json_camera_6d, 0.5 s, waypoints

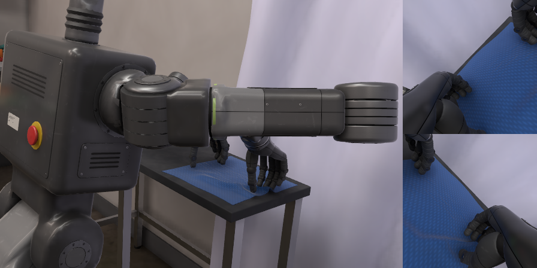R 136 122 1145, -7 96 28, 60 -19 78, 24, tips 15 27 125, 21 66 125, 4 66 125, -13 66 122, -28 69 109. L 18 72 1278, -6 96 28, -88 8 -48, 72, tips 15 -3 124, 21 -90 126, 4 -90 126, -13 -91 121, -28 -92 108. Base. Camera 445, 7 -96 -28
{"right": {"position": [0.136, 0.122, 1.145], "rotation": [-0.796, -0.221, 0.563, 0.601, -0.186, 0.777], "gripper": 0.024, "thumb": [0.015, 0.027, 0.125], "index": [0.021, 0.066, 0.125], "middle": [0.004, 0.066, 0.125], "ring": [-0.013, 0.066, 0.122], "little": [-0.028, 0.069, 0.109]}, "left": {"position": [0.018, 0.072, 1.278], "rotation": [0.478, 0.279, -0.833, -0.876, 0.082, -0.475], "gripper": 0.072, "thumb": [0.015, -0.003, 0.124], "index": [0.021, -0.090, 0.126], "middle": [0.004, -0.090, 0.126], "ring": [-0.013, -0.091, 0.121], "little": [-0.028, -0.092, 0.108]}, "base": [0.000, 0.000, 0.000]}

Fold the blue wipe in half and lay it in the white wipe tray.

{"right": {"position": [0.136, 0.123, 1.145], "rotation": [-0.796, -0.221, 0.563, 0.601, -0.187, 0.777], "gripper": 0.027, "thumb": [0.014, 0.024, 0.125], "index": [0.021, 0.067, 0.125], "middle": [0.004, 0.066, 0.125], "ring": [-0.013, 0.067, 0.122], "little": [-0.028, 0.069, 0.109]}, "left": {"position": [0.017, 0.079, 1.280], "rotation": [0.478, 0.279, -0.833, -0.876, 0.082, -0.475], "gripper": 0.072, "thumb": [0.015, -0.004, 0.124], "index": [0.021, -0.090, 0.126], "middle": [0.004, -0.090, 0.126], "ring": [-0.013, -0.091, 0.122], "little": [-0.027, -0.093, 0.108]}, "base": [0.000, 0.000, 0.000]}
